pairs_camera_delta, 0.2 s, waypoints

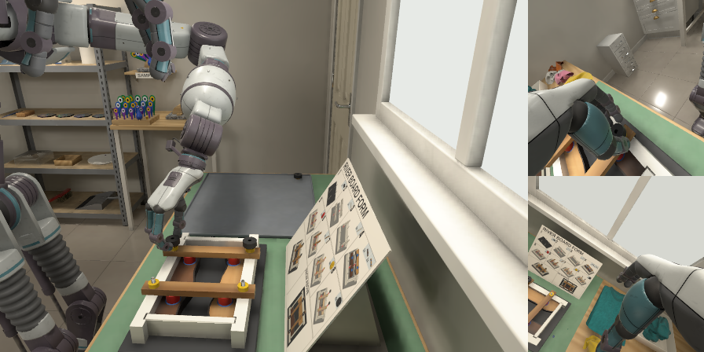R -180 -124 404, 1 93 36, 100 1 -5, 119, tips 21 -14 152, 30 130 154, 6 130 155. L -219 145 883, 1 93 36, 46 -33 82, 32, tips 28 -29 154, 34 -81 155, 8 -82 153. Base. Camera 561, -1 -93 -36

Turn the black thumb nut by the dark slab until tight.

R: position x=+0 y=+0 z=+0 thumb thumb_x=+0 thumb_y=+0 thumb_z=+0 | L: position x=+0 y=+0 z=-1 rotation rx=+0.0 ry=+0.1 rz=+0.1 grip=+7 thumb thumb_x=-8 thumb_y=+2 thumb_z=-1 index index_x=+0 index_y=-6 index_z=+0 middle middle_x=+1 middle_y=-5 middle_z=+1 | base forward=+0 left=+0 turn_left=+0.0
